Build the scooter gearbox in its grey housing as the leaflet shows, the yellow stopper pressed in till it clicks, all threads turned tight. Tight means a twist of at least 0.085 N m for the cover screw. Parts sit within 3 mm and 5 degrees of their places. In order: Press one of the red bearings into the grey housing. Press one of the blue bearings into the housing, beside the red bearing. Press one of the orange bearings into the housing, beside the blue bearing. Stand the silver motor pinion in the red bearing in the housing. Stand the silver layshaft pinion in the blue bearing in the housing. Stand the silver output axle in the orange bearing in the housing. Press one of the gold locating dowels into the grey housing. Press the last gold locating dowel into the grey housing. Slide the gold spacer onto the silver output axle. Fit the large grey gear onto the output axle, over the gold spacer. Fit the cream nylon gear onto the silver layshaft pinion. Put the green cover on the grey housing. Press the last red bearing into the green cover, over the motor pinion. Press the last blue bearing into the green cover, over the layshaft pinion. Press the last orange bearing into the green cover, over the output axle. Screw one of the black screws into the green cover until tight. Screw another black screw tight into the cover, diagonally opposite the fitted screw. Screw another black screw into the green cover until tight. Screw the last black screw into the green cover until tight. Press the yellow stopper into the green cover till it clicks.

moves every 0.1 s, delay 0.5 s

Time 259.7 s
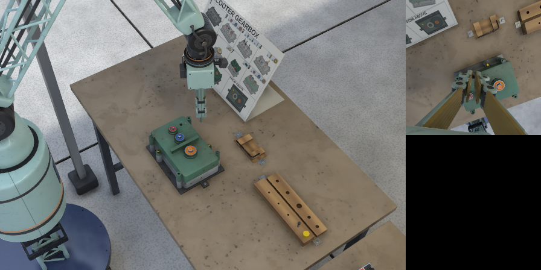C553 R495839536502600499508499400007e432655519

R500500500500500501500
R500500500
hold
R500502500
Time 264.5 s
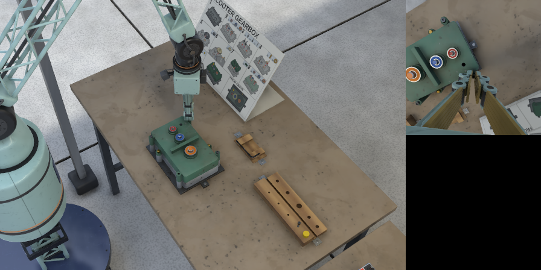C553 R486858546501600500511500599007e443665530

R498503501501542500500
R498503501500541500500
R499503502500541501500
R499503502501541501500
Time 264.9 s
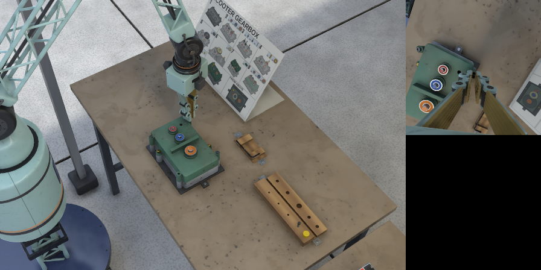C553 R486858546500600500567500574007e443665530

R499504502501541501500
R499504502501541500500
R499504502500541500500
R499504502501540500500
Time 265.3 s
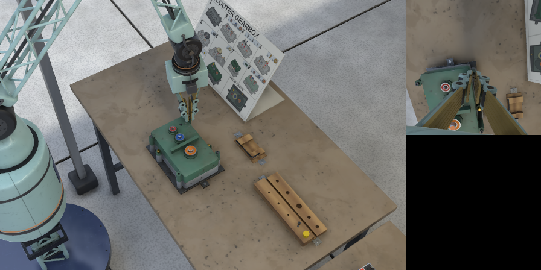C553 R486858546501600500597499522007e442665529

R500504502501540501500
R500504501500540501500
R500504501500528500500
hold
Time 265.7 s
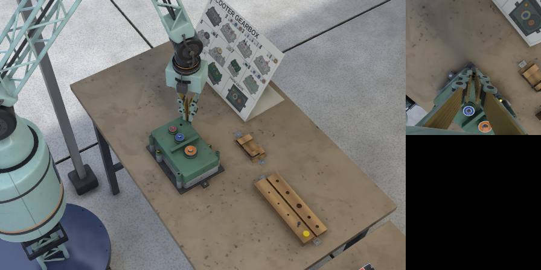C553 R486858546501600500593499463007e443665529

hold
hold
R500504501500501500510
hold
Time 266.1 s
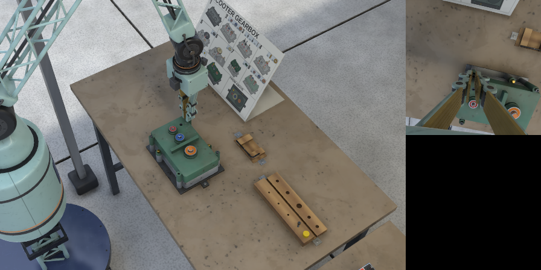C553 R486858546500600499558499419007e443665530

hold
hold
hold
R500503501500500500497
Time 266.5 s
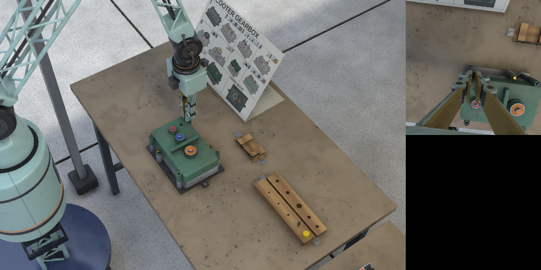C553 R486858546501600500555500416007e442665530

hold
hold
hold
hold
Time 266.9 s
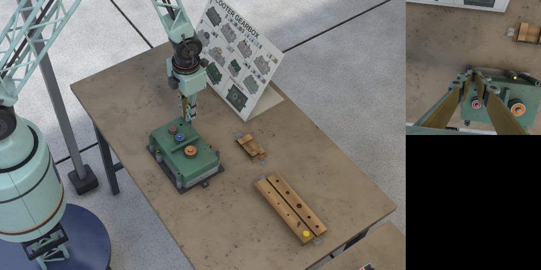C553 R485858546501600500554500416016e442665530

hold
hold
hold
hold
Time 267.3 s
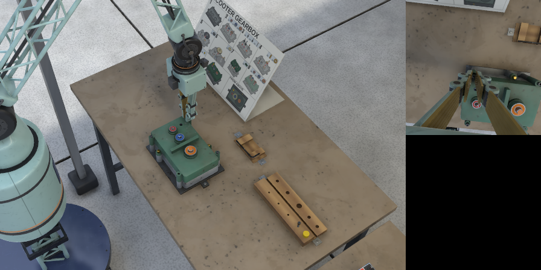C553 R485858546501600500554500416014e442665530

hold
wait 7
R501502500500500500503
R501501500
hold
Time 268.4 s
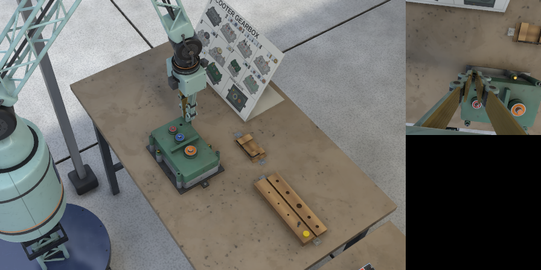C553 R485858546501600500554500416014e442665530

R500498500
R500497500500494500500
R500498500500478500500
R500500500500465500500
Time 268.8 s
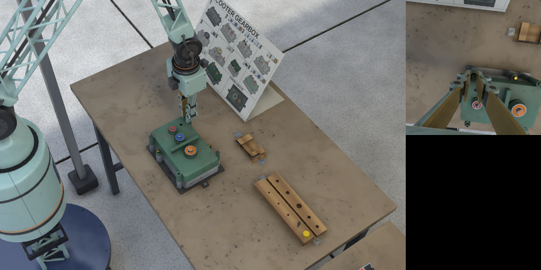C553 R485859546501600500554500416015e443665530

R500500500500460500500
R500499500500460500500
R500500500500460500500
R500500500500460500500
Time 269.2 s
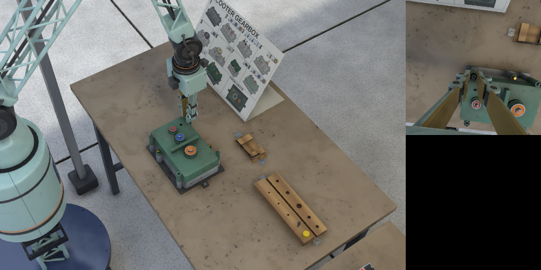C553 R485858546501600500557500418018e442665530

R500500500500461500500
R500500500500460500500
R500500500500459501500
R500500500500459501500
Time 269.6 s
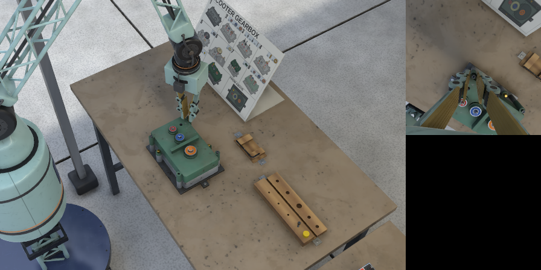C553 R486858546501600500592500460018e442665529

R500500500500459500500
R499500500500459500500
R500500500500459500500
R500500500500459500500
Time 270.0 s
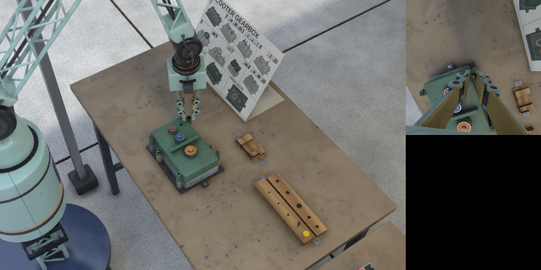C553 R486858546501600501598499518018e442665529

R500501500500459500500
R500500500500458500500
R500500500500458500500
R500500500500459500500
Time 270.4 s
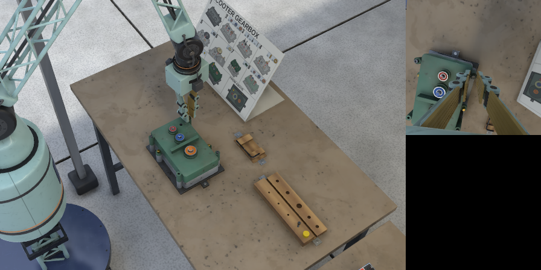C553 R485858546500600500570500572018e443665529

R500500500500459500500
R500500500500459500500
R500500500500459500500
R500500500500459500500
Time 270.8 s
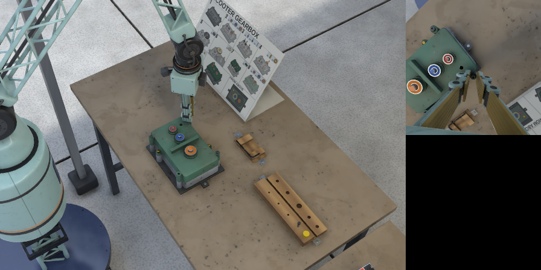C553 R486858546499600500515500599018e443665529

R500500500500459500500
R500500500500459500500
R500500500500459500500
R500500500500459500500
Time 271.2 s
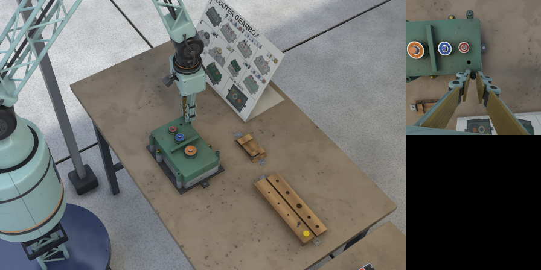C553 R486858546499600500455500589018e443665530

R500500500500458500500
R500500500500458500500
R500500500500458500500
R500500500500459500500
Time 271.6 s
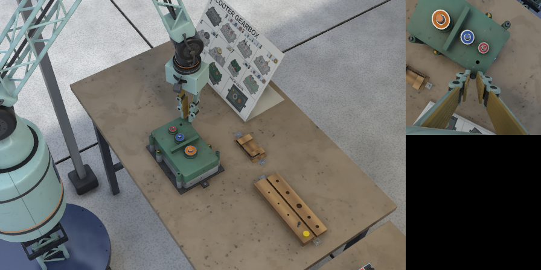C553 R486858546500600500415500553018e443665530

R500501500500459500500
R500500500500459500500
R500499500500459500500
R500500500500464500500
